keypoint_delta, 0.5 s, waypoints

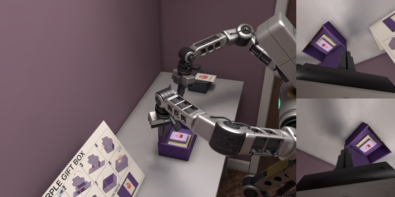R 96 793 1206, -17 98 -9, 54 2 -84, 2. L 0 789 943, -9 96 26, -96 -2 -28, 2. Base. Camera 960, -4 55 83, 100 7 0

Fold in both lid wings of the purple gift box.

R542515445472489538445490540 L576519519441485478431486508 B500500500
